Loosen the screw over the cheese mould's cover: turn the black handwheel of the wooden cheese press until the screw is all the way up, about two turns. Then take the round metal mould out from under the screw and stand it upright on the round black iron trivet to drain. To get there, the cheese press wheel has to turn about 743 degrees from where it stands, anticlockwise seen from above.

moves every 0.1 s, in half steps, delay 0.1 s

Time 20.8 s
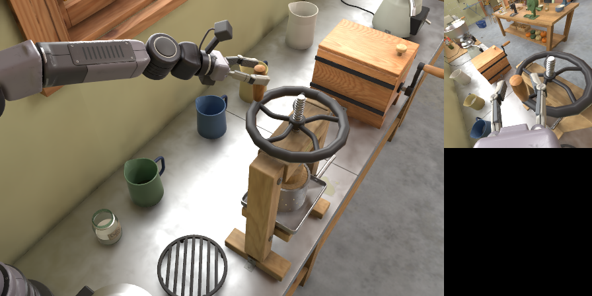C549 R515625406585542531534500406047

R453498489494504504527
R456526497493510510500
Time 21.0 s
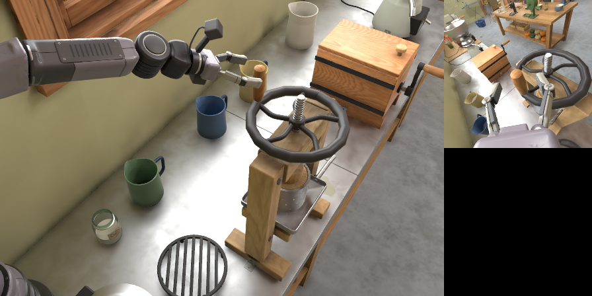C549 R511624404585544530534499406065

R464556508491518513517
R473580514489528511500
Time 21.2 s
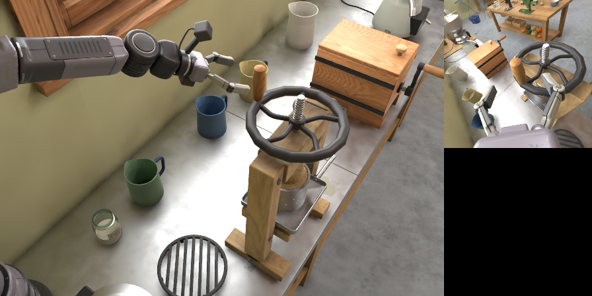C549 R506628404584548525529498404080

R477594514486534507508
R483600511488538499500
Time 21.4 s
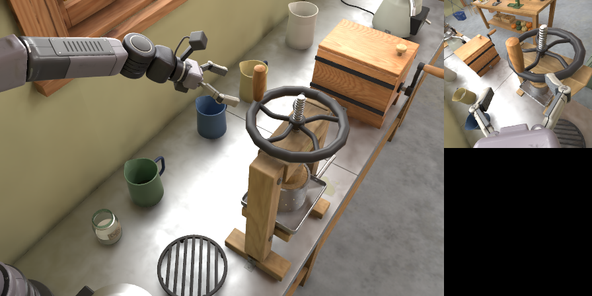C549 R503637406585552513518494402087

R491600509489540487500
R502602504490540477500
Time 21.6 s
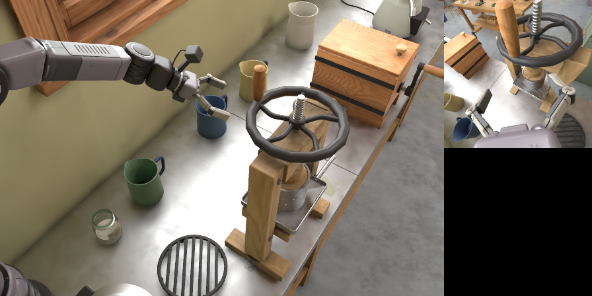C549 R501648407586550498504489401092

R514598499494536466500
R526596492497530460500
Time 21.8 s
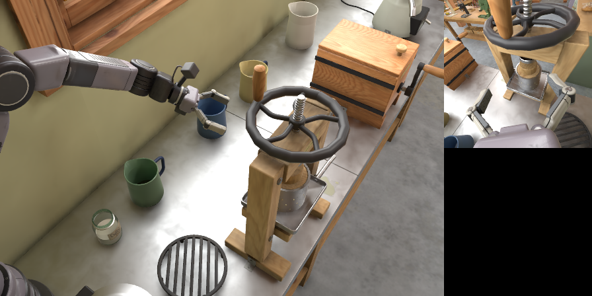C549 R502659407590541483488486402092

R535594488501524458500
R545584483506518462500
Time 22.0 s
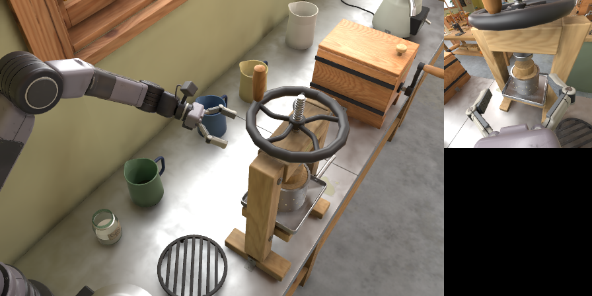C549 R505670406593526474476488404092

R553574481506516468500
R551556481507512478500
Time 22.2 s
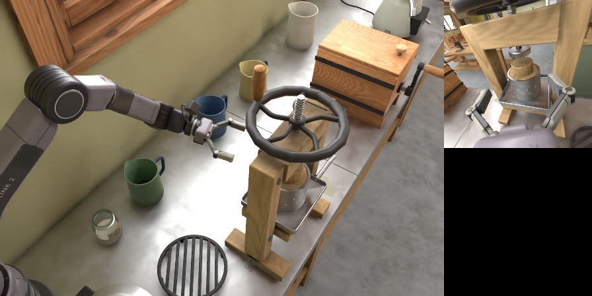C549 R510679404594514468469494405092

R539538483505508488500
R523520488504504494500
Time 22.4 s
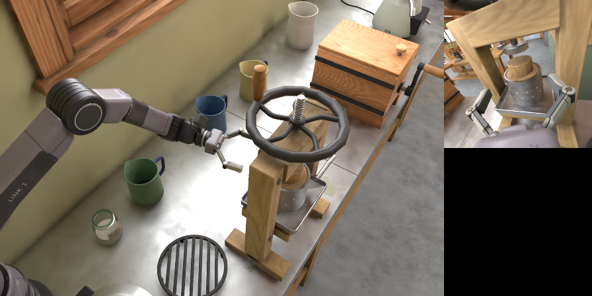C549 R515684402593508464464499407092

hold
hold
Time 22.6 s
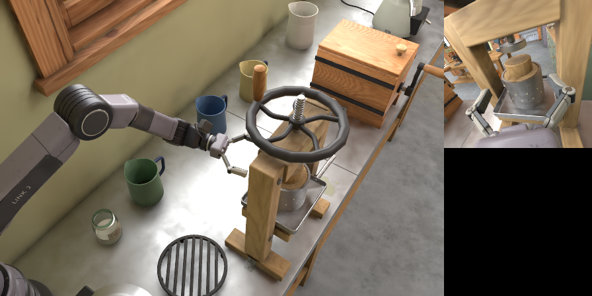C549 R517686401593507463463500407092

R500500500
R502500500
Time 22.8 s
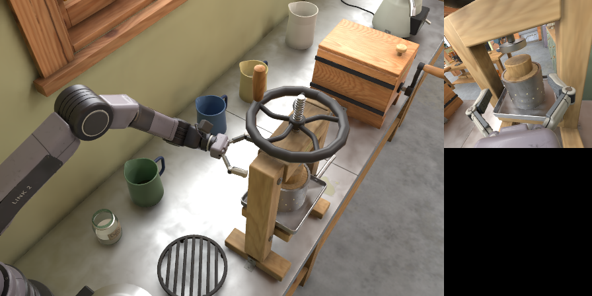C549 R517686401593507464463500407092

R514500495
R529500486
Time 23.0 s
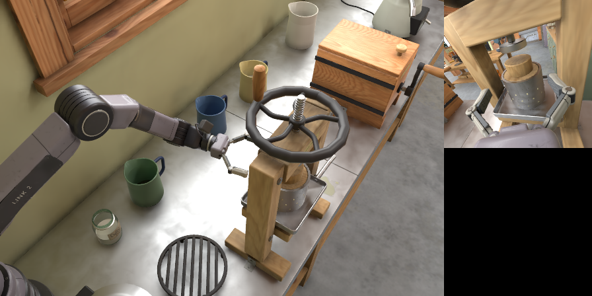C549 R518686401593507464464500407092

R549500477
R560500472
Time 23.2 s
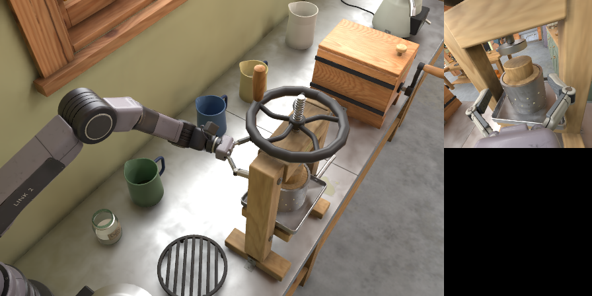C549 R522686399593507463463500407092

R562502472
R557502476500500500489
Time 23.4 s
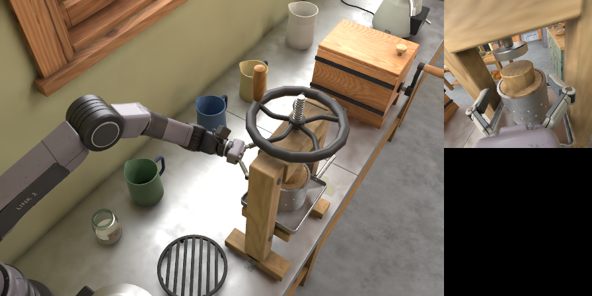C549 R529686396593507463463500407092

R543502483
R529502488500500500460
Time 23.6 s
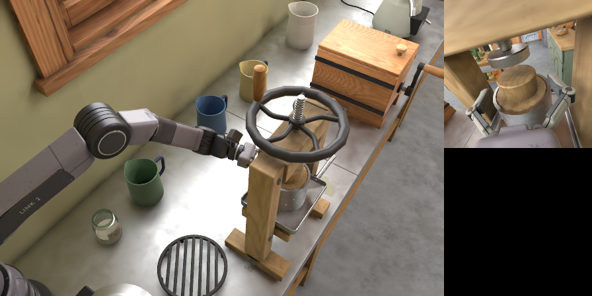C549 R535686394593507463463500407091

R516502495500500500460
R508500497500500500460
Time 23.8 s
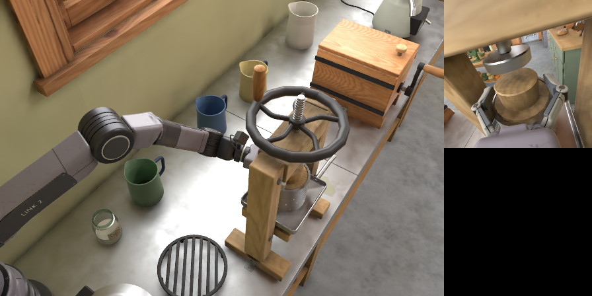C549 R537687393593507463463500407078

R502498500500500500460
R500500500500500500460
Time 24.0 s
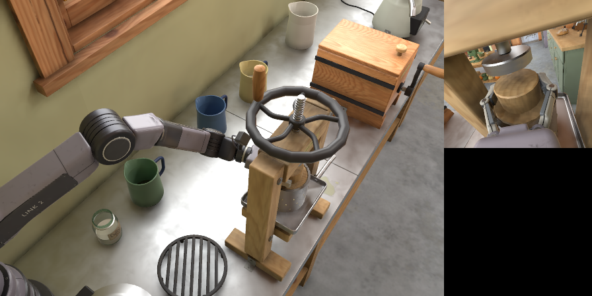C549 R538686392593507463463500407064

R500500500500500500490
R500500500500500500490
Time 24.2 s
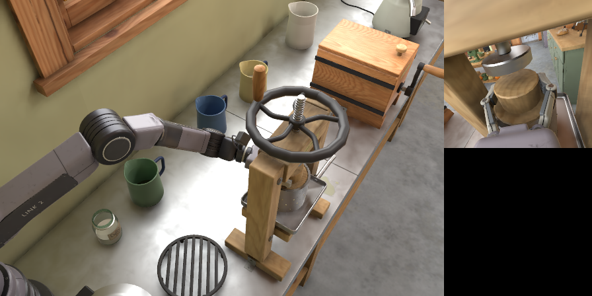C549 R538686392593507463463500407064

R500500500500500500490
hold
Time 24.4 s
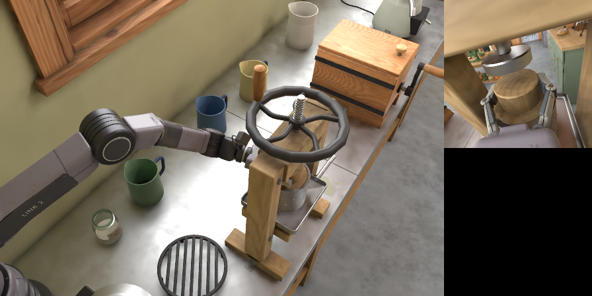C549 R538686392593507463463500407064

hold
R500490500
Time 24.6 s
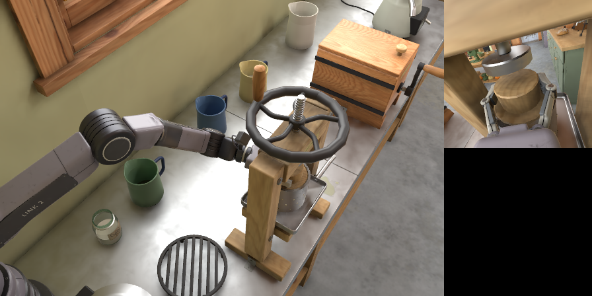C549 R538686392593507463463500407064

R498478500
R496468502
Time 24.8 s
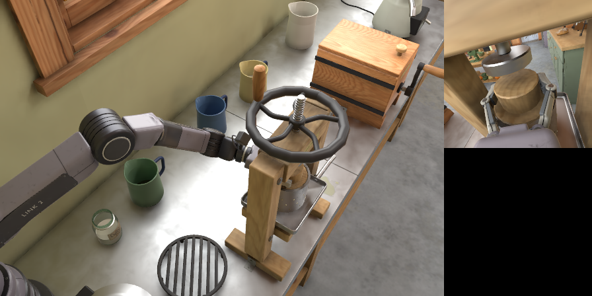C549 R538686392593508463463500407064

R494464504
R496474502
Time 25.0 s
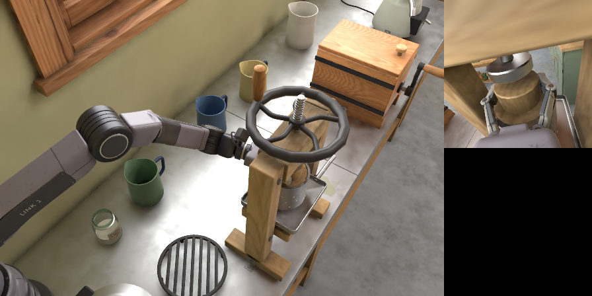C549 R537683393593507463463500407064

hold
hold
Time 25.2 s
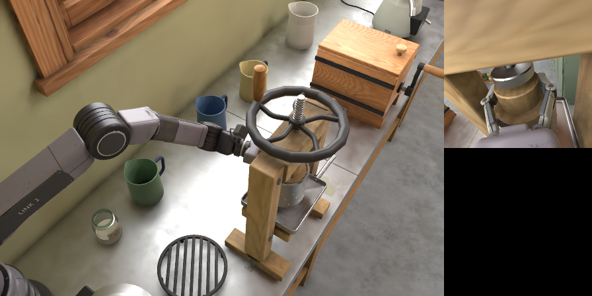C549 R537681393593507463463500407064

hold
hold
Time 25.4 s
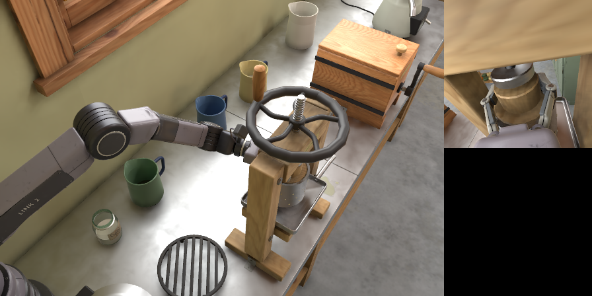C549 R537681393593507463463500407064

R488496507
R473496516
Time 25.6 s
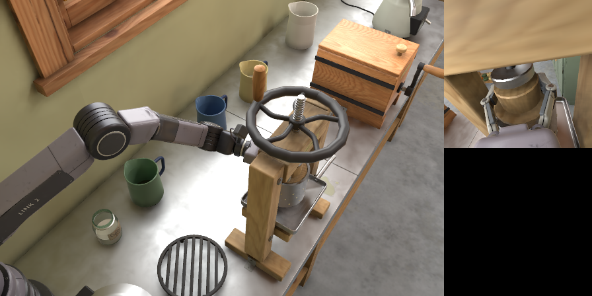C549 R537681393593507463463500407064

R454494525
R438494532
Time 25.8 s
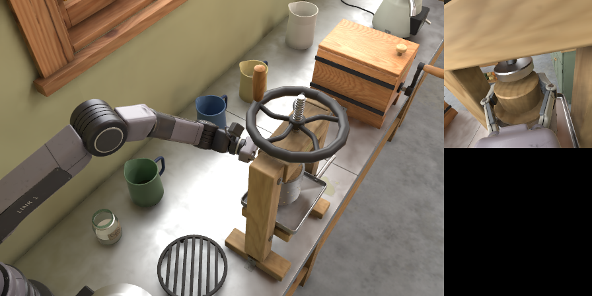C549 R533681395593507463463500407064

R422496535500502500500
R412496532500506500500
